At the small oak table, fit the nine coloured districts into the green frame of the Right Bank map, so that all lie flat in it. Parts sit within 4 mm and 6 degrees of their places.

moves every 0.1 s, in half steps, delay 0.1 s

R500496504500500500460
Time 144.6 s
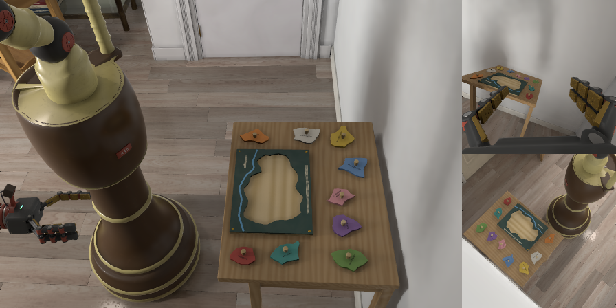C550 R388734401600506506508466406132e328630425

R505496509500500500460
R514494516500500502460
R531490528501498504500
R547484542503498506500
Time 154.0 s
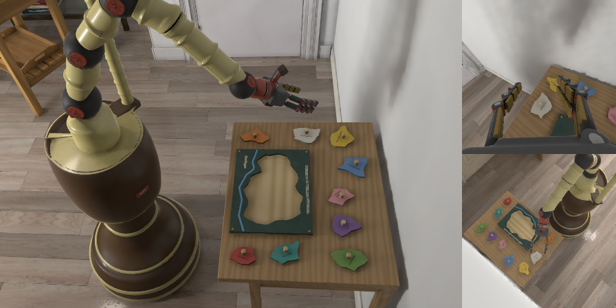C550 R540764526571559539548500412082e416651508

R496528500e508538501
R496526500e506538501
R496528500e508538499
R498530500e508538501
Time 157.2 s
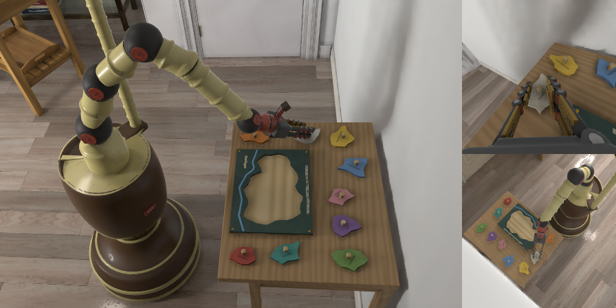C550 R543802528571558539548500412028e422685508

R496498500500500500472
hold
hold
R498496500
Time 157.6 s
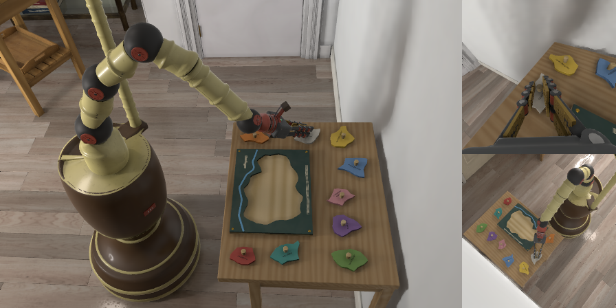C550 R543802528571558539548500412014e422685508

hold
hold
hold
hold
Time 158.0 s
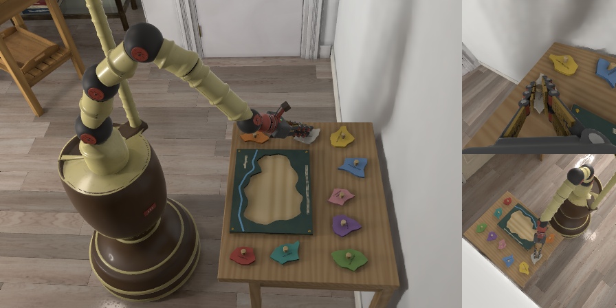C550 R543802528571559539548500412013e422685508

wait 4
R498496502
hold
hold
R498496500
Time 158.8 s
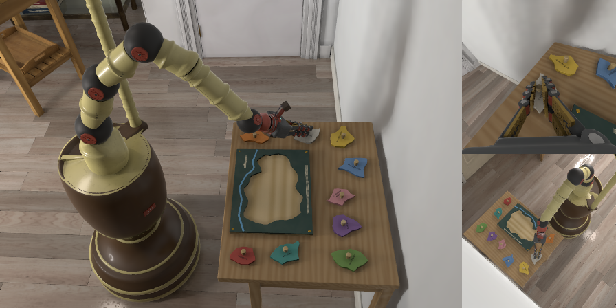C550 R543802528571559539548500412013e422685508

hold
R498494500
R498488500
R498476500
R498460500
R496448500
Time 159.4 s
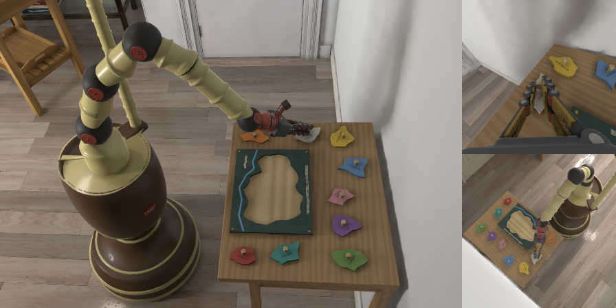C550 R543798528571559539548500412013e420683508

R498448500
R498462500
R498478500
R498490500
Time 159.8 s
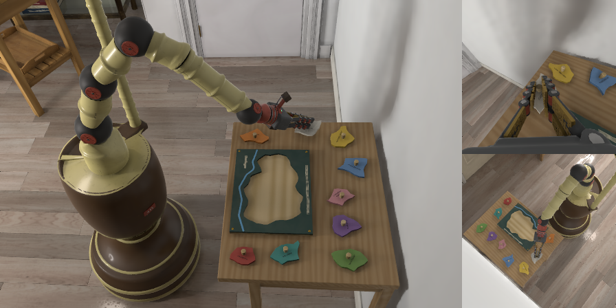C550 R543791528571559539548500412013e416680508

hold
hold
R493496493500504500500
R488496482500510500500
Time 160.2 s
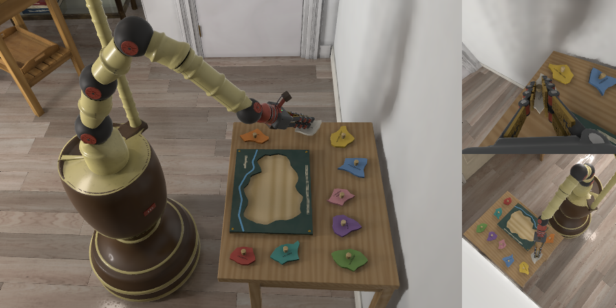C550 R543791527571559538547500412013e416680508

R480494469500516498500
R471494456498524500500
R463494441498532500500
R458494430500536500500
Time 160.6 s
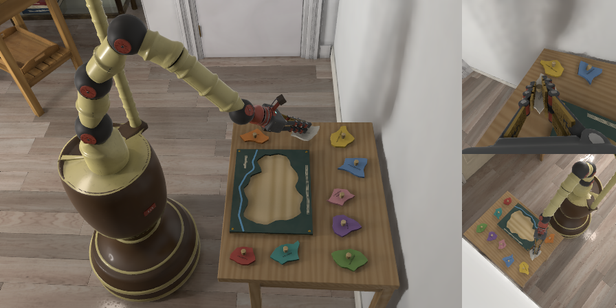C550 R537790517578558524530500404013e410677508

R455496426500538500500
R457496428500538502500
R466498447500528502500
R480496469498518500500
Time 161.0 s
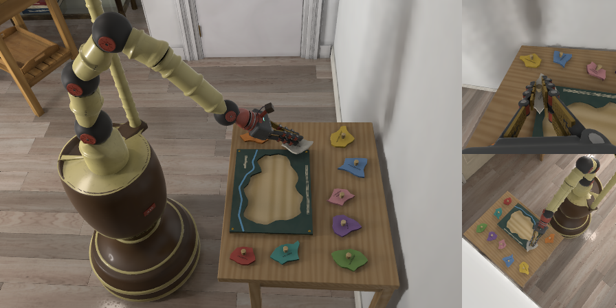C550 R530790505581558507508500400006e401676509

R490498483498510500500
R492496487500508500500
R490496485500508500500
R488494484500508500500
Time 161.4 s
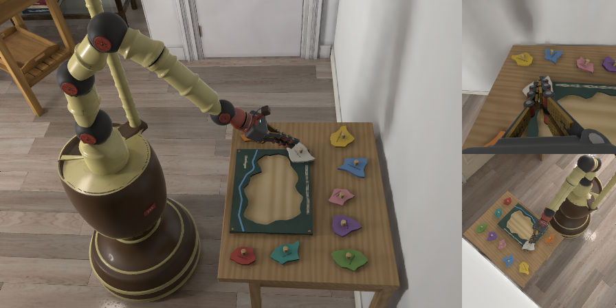C550 R529790502581558502502500400000e399676509

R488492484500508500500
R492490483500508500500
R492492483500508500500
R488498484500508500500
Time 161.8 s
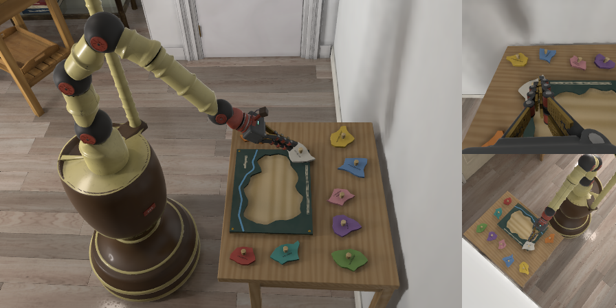C550 R527789499581558498497500400000e397676509

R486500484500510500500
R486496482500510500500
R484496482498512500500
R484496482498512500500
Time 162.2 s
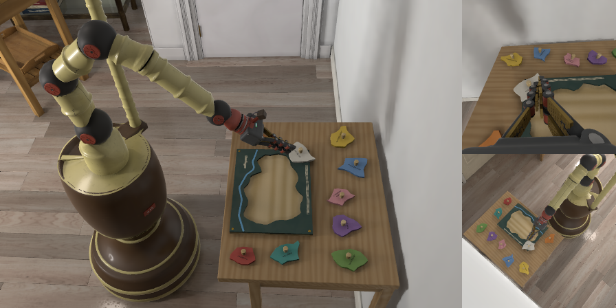C550 R525789495581559493491501400000e386686510

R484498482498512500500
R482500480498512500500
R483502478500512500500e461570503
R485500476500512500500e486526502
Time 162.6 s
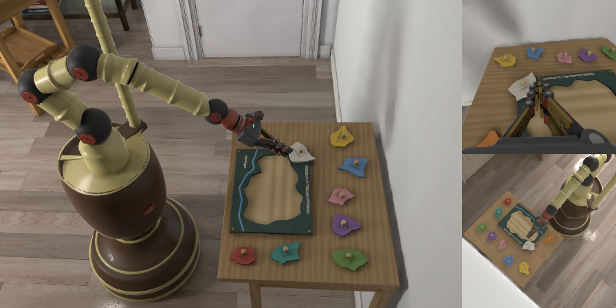C550 R522790491580558486483500402000e373705512

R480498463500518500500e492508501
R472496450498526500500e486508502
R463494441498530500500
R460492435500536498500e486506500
